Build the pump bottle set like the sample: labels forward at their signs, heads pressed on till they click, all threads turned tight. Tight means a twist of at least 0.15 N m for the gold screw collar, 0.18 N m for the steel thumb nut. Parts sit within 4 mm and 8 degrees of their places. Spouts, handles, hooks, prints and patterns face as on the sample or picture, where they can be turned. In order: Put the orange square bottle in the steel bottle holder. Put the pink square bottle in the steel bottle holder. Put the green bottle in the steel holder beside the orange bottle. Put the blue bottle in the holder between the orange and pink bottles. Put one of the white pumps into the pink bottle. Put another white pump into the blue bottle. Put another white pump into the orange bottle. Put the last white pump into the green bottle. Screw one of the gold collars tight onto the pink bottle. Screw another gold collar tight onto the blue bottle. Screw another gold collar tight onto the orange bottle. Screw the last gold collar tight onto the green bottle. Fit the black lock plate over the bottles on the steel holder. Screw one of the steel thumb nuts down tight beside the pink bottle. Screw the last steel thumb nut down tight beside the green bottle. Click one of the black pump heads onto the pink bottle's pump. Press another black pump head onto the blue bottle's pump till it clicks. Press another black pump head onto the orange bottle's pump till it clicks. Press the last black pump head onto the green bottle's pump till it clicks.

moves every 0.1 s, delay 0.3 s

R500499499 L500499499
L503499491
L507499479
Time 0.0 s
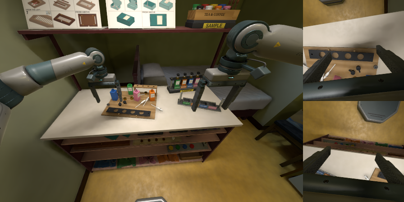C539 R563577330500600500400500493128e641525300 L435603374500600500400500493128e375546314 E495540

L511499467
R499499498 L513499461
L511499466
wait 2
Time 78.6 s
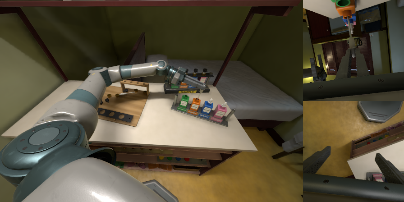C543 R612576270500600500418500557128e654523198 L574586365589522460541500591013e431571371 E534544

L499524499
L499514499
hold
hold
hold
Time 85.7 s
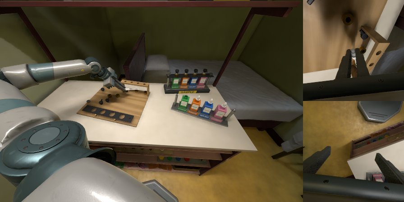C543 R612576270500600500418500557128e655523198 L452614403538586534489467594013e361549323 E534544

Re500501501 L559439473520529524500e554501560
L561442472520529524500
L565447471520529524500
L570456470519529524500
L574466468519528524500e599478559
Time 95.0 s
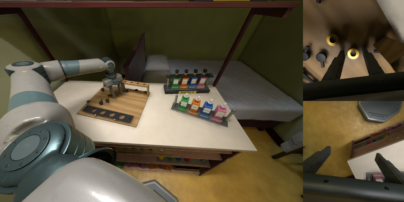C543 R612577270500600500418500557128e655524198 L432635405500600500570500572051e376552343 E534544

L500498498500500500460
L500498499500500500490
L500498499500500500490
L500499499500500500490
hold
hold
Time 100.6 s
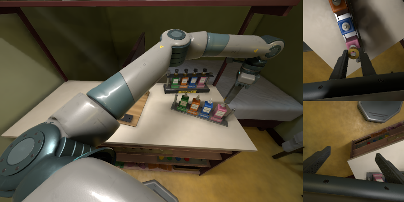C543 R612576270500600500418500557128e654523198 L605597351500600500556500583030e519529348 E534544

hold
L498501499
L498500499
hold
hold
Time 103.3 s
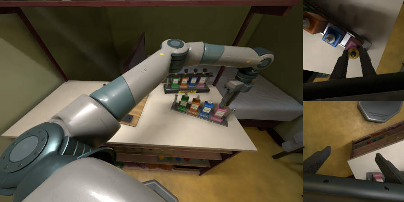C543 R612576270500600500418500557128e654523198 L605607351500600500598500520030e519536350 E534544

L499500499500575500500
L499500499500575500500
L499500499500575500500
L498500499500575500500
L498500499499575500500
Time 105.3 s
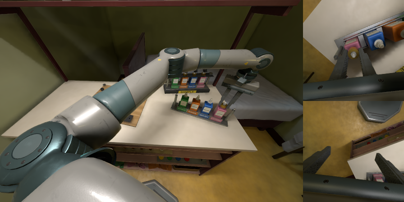C543 R612576270500600500418500557128e654523198 L605607351500600500427500569030e519543351 E534544

hold
hold
hold
L498499499500477501510
L498499500500453501509
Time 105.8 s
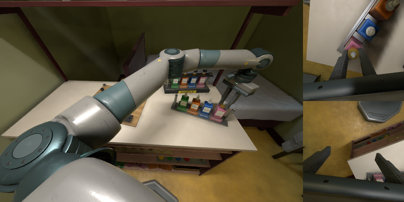C543 R612576270500600500418500557128e654523198 L605607351500600500465500594030e519543351 E534544

L498499499500435500500
L499498500500428500500
L498498500500426499500
L498498500500425500500
L498499500500425500500e501495498
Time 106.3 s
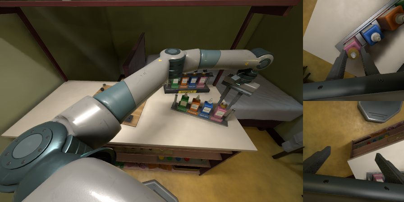C543 R612576270500600500418500557128e654523198 L604607351500600500433500574039e519543351 E534544

L499499500500425500500
L499499500500425500500
L499499499500425500500
L498499500500425500500
L498498500501425500500
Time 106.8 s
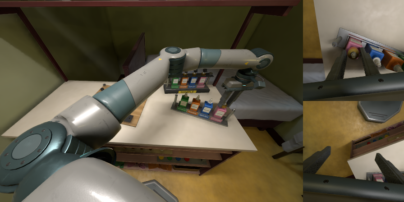C543 R612576270500600500418500557128e654523198 L604607351500600500402500481039e519542350 E534544

L498498500501425500500
L498498499501425499500
L498499499500425499500
L498499500500425499500
L499499500500425500500
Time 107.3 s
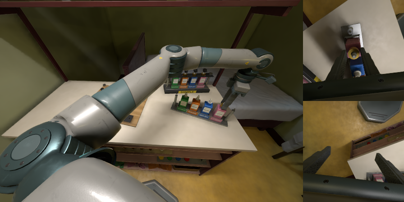C543 R612576270500600500418500557128e654523198 L604607351499600500466500406039e519540350 E534544

L499499500500425500500
L499499499500425500500
L498499499500433500500
L498499499500471500500
L498499500500516500481
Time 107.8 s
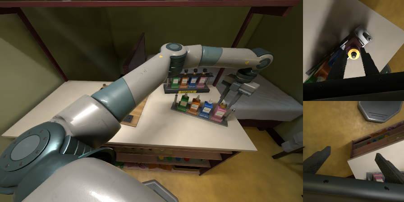C543 R612576270500600500418500557128e654523198 L605607351500600500564500423039e519539350 E534544

L498499500500551500500
L498499500500568500500
L499499500500573499500
L498499500500575499500
L498499500500575499500
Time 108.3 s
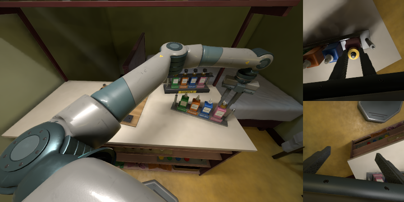C543 R612576270500600500418500557128e654523198 L604607351500600500582500443031e519538350 E534544

L498499499500575500500
L499499499500575500500
L499500499500576500500
L499499499500576500500
L498499500500576500500
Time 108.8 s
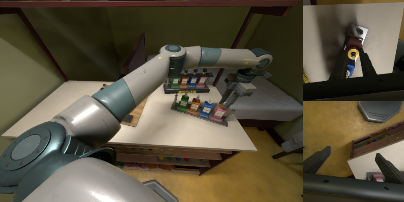C543 R612576270500600500418500557128e654523198 L604607351500600500495500400031e519540351 E534544

L498499500500575500500
L498500500500575500500
L498500500500575500500
L498500499500576500500
L498500499500576500500
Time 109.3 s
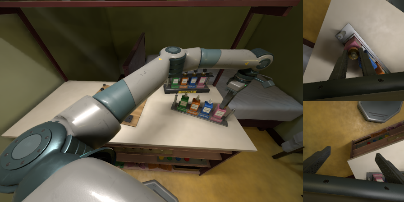C543 R612576270500600500418500557128e654523198 L604608351500600500411500455031e519542350 E534544

L498500499500576500500
L498500500500575500500
L498500500500571500500
L498499500500552500500
L498499500500530500500
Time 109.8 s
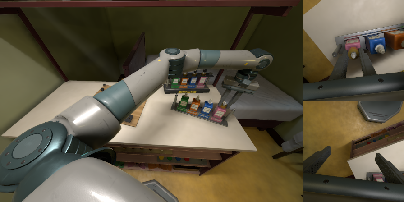C543 R612576270500600500418500557128e654523198 L604608351500600500416500554031e519543351 E534544

hold
hold
hold
hold
hold
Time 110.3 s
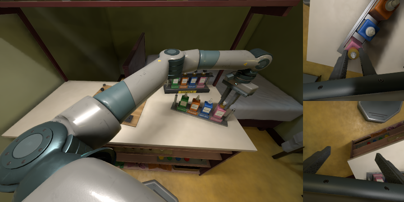C543 R612576270500600500418500557128e654523198 L604608351500600500467500594031e519544351 E534544

L499499499501477500510
L499499499501454500508
L499499499500435500500
L498499500500428500500
L498499500500426500500
L498499500500425500500
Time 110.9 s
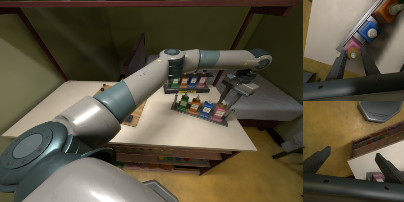C543 R612576270500600500418500557128e654523198 L604608351500600500450500587040e519544351 E534544

L498499500500425500500
L498498500500425500500e503495497
L499498500500425500500
L499498500500424499500
L499499499500424499500
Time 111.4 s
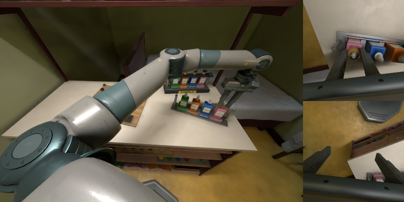C543 R612576270500600500418500557128e654523198 L604608351500600500400500504039e519543351 E534544

L498499500500424499500
L498499500500425500500
L498499500500425500500
L498499499500425500500
L499499499500424500500
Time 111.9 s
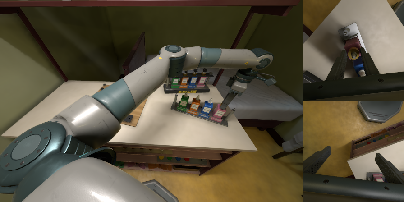C543 R612576270500600500418500557128e654523198 L605607351500600500447500415039e519540351 E534544

L498499500500424500500
L499499500500425500500
L498499500500425500500
L498499499500432500500
L498499499501471500500
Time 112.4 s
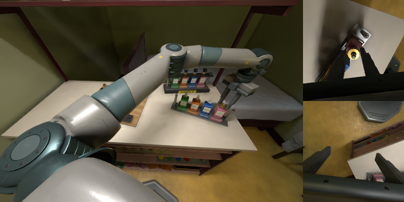C543 R612576270500600500418500557128e654523198 L604607351500600500546500411039e519539350 E534544

L498499500501515500481
L499499500500551500500
L499499499500567500500
L498499500500573500500
L498499500500574500500
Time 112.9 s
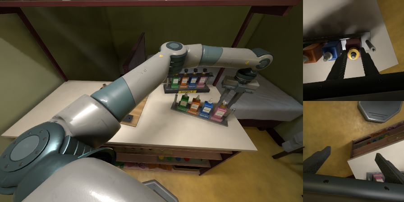C543 R612576270500600500418500557128e654523198 L604607351500600500590500457030e519538350 E534544

L498499500500575500500
L498499500500575500500
L498499500500575500500
L498499500500575500500
L498499499500575500500
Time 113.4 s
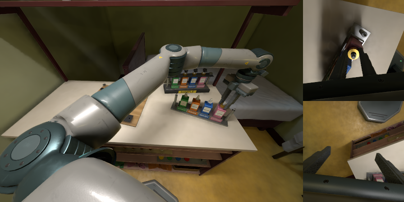C543 R612576270500600500418500557128e654523198 L604608351500600500516500401030e519540350 E534544

L498499499500576500500
L498499499500576500500
L498500499500575500500
L498500499500575500500
L498500500500575500500
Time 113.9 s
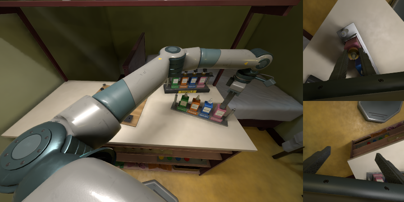C543 R612576270500600500418500557128e654523198 L604608351500600500423500436030e519542351 E534544

L498499500501575500500
L498499500501575500500
L499499500501575500500
L499499500500572500500
L499499500500553500500
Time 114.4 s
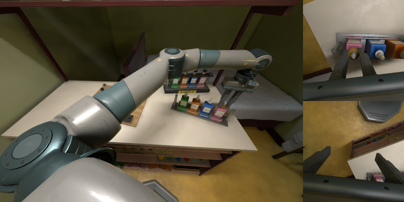C543 R612576270500600500418500557128e654523198 L604608351500600500406500534030e519543351 E534544

hold
hold
hold
hold
hold
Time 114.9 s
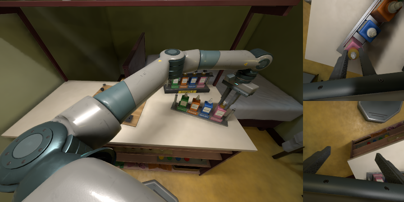C543 R612576270500600500418500557128e654523198 L604608351500600499463500593030e519544351 E534544

L498499500501477500510
L498499500501454500508
L498499499501436500500
L499499499500429499500
L499499499500426499500
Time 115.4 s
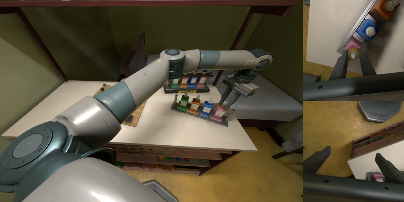C543 R612576270500600500418500557128e654523198 L604608351500600500462500592032e519544351 E534544

L499499500500425499500
L498499500500425500500
L498498500500425500500e504494497
L498498500500425500500
L499498500500425500500
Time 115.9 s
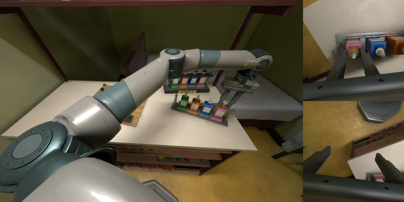C543 R612576270500600500418500557128e654523198 L605608351500600500403500523038e519543351 E534544

L498499499500424499500
L499499500500424499500
L498499500500425500500
L498499500500425500500
L499499499500425500500
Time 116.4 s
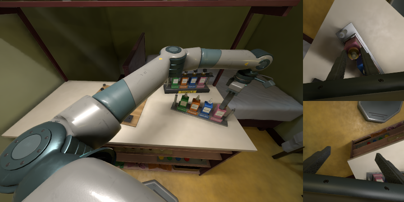C543 R612576270500600500418500557128e654523198 L605608351500600500431500428038e519541350 E534544

L499499500500425500500
L499499500500425500500
L498498500500425500500
L498498499501425500500
L498499499501432500500
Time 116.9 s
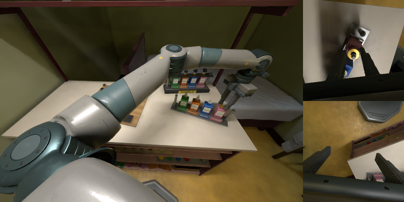C543 R612576270500600500418500557128e654523198 L605608351500600500527500404038e519540350 E534544

L498499499500471500500
L499499500500515500482
L498499500500551500500
L498500500500567500500
L498500500500573499500
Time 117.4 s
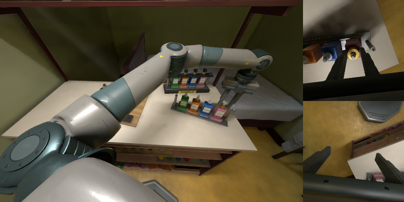C543 R612576270500600500418500557128e654523198 L605608351500600500593500463038e519538350 E534544

L498500500500574499500
L498500500500575500500
L499500500500576500500
L499500500501576500500
L499500500501576499500
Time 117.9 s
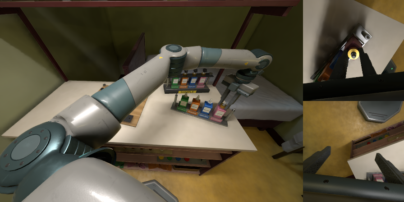C543 R612576270500600500418500557128e654523198 L604608351500600500536500407031e519540351 E534544

L499500500500575499500
L499500500500575499500
L499500500500575499500
L499500499500576499500
L498500499500576499500
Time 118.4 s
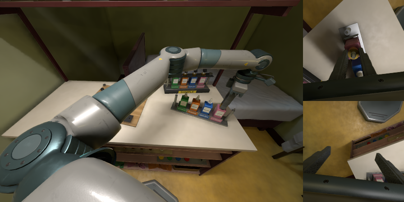C543 R612576270500600500418500557128e654523198 L604608351500600500437499422031e519542351 E534544

L498500499500576499500
L498500499500575500500
L499500499500575500500
L499500499500575500500
L499500499500572500500
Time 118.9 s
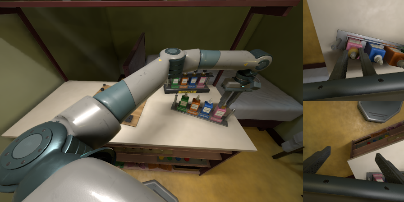C543 R612576270500600500418500557128e654523198 L604608351500600500401500515031e519543351 E534544

L498500499500553500500
hold
hold
L498500499499504500500
hold
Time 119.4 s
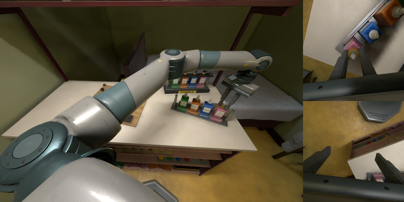C543 R612576270500600500418500557128e654523198 L604609351500600501457499590031e519544351 E534544

hold
hold
L499500499500477500510
L499500499500454500508
L499499499500435500500
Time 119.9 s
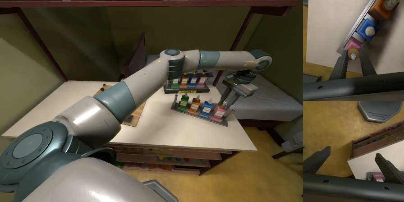C543 R612576270500600500418500557128e654523198 L604609351500600500468500595031e519544351 E534544

L498498500500428499500
L498498500500426499500
L498498500500425499500
L498498500500425500500
L498499500500424500500
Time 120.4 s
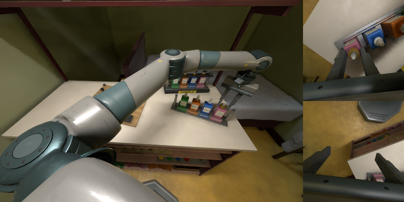C543 R612576270500600500418500557128e654523198 L604609351500600500421499561039e519544351 E534544

L499499500500424500500
L499499500500424499500e503496498
L499498500500425499500
L498498500500425499500
L498499500500425499500
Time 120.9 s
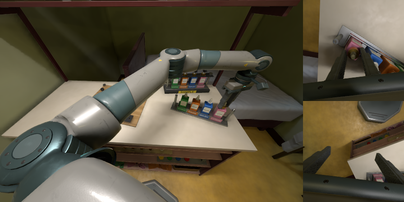C543 R612576270500600500418500557128e654523198 L604609351499600500407499463039e519543351 E534544

L498499500500425500500
L498499500500425500500
L498499499500425500500
L498499499500424500500
L499499499500424500500
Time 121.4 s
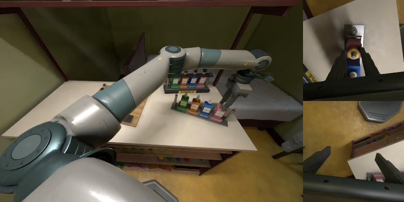C543 R612576270500600500418500557128e654523198 L604609351500600500485500401039e519541351 E534544

L499498500500425500500
L499499500500433500500
L498499500500471500500
L498499499500515500481
L498499499500550500500
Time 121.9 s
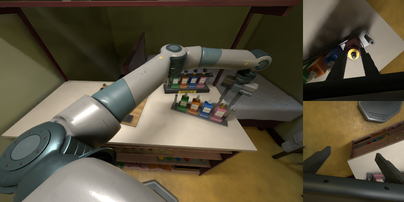C543 R612576270500600500418500557128e654523198 L604609351500600500578500437039e519540350 E534544

L498499499500567500500
L498499500500573499500
L498499500500575499500
L498499500500576500500
L498499500500576500500
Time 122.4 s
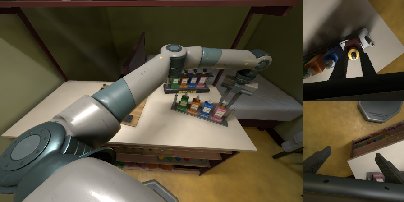C543 R612576270500600500418500557128e654523198 L604609351500600500570500428030e519540350 E534544

L498499499501576500500
L498499499500575500500
L498499499500575500500
L498499500500575500500
L498500500500576500500
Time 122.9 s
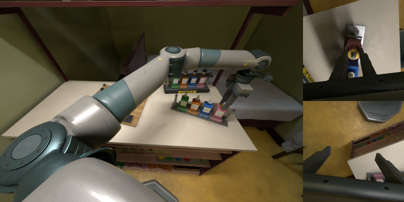C543 R612576270500600500418500557128e654523198 L604609351500600500473500404030e519542351 E534544

L499500499500577500500
L499500499500578500500
L499500499500577500500
L498499500500577500500
L498499499500577500500
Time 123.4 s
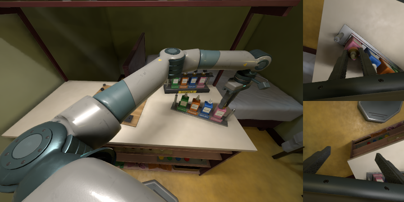C543 R612576270500600500418500557128e654523198 L604609351500600500404500473032e519543351 E534544

L498499499500576500500
L498499499500574500500
L498499499500554500500
L498499500500532500500
hold
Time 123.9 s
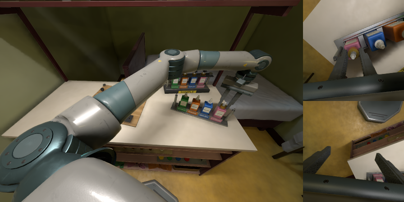C543 R612576270500600500418500557128e654523198 L604609351500600500428500569032e519544351 E534544

hold
hold
hold
hold
L498499499500501500510
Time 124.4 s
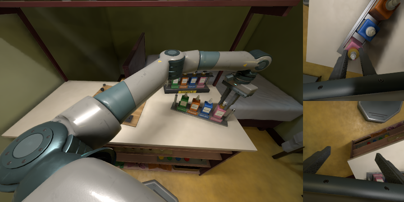C543 R612576270500600500418500557128e654523198 L604609351500600500467500594031e519545351 E534544

L498499499500501500509
hold
hold
L499492500
L499479500
L488466503500494500500
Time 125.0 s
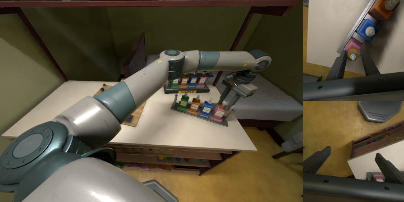C543 R612576270500600500418500557128e654523198 L604609351500600500468500595040e519545351 E534544

L467459508500482500500
L445464515501469500500
L427475520500459500500e434483538
L418486522500454500511
L414494523499451500500
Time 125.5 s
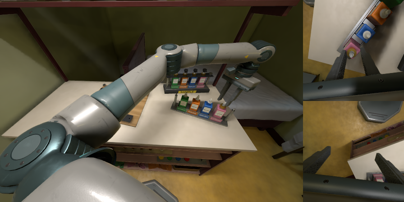C543 R611576270500600500418500557128e653523198 L599599352500600500458500591040e516540353 E534544

L413498522499449500500
L412500522499449500500
L412500522499449501500
L412500523499449501500
L412500523499449501500e417499508
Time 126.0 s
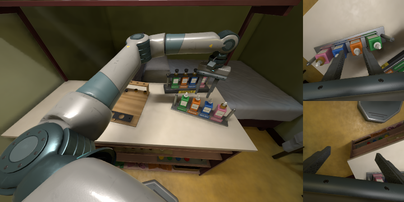C543 R612575270500600500418500557128e654523198 L568594361501600501412500548051e487534367 E534544

L412500523499448501500e416500503
L413499522499449500500e416499497
L413500522500449501500
L414499522500449501500
L414499523500449501500
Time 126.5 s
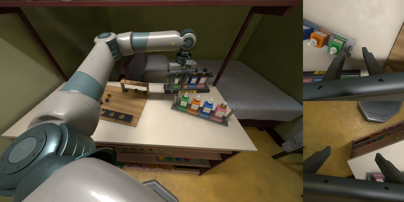C543 R612576270500600500418500557128e654523197 L534595371501600500402501479051e452535373 E534544

L414500523499449500500
L414499523500450500500
L414499522500450501500e432509472
L415499522500450501500e436508469
L415500522500450501500
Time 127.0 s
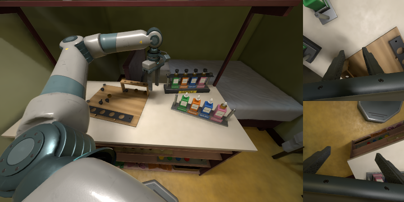C543 R612576270500600500418500557128e654523197 L500595381501600500439500421051e419537369 E534544

L415501522500449500500
L416506521500449500500
L416513521500449501500
L419523521500450501500
L423533520500450501500
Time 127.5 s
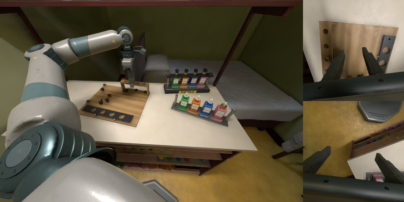C543 R612576270500600500418500557128e655523198 L467595391501600500505500400051e392541356 E534544

L427542519500450501500
L430548518500450501500
L436549516501452501500
L443546514501457501500
L456539510501465501500
